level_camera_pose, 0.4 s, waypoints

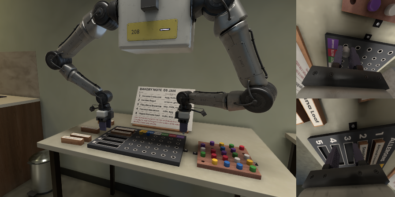R -239 314 859, 0 100 0, 29 0 96, 39. L 202 303 823, 0 100 0, -32 0 -95, 20. Camera 372, 0 16 99, 100 -2 0
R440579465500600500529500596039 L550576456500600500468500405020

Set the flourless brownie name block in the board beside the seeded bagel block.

R415579456500600500527500596039 L520576465500600500468500405000
